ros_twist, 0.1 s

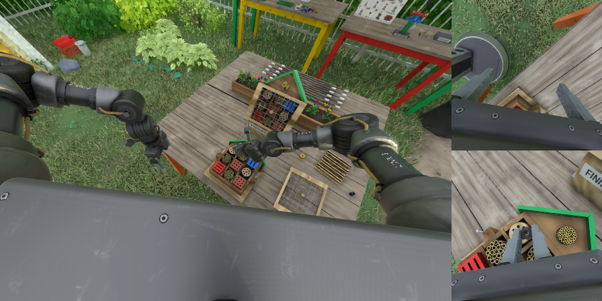R 534 -11 141, 53 34 -78, 54 -84 0, 18. L 390 325 231, 0 0 -100, 100 7 0, 110. Base. Camera 115 8 846, 48 6 -88, 12 -99 0

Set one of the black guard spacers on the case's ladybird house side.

right_twist: {linear: {x: -0.072, y: 0.235, z: 0.007}, angular: {x: -0.04, y: -0.11, z: 0.29}}
right_gripper: {position: 0.009}
left_twist: {linear: {x: 0.000, y: 0.000, z: 0.000}, angular: {x: 0.00, y: 0.00, z: 0.00}}
left_gripper: {position: 0.110}
cmd_vel: {linear: {x: 0.000, y: 0.000}, angular: {z: 0.00}}
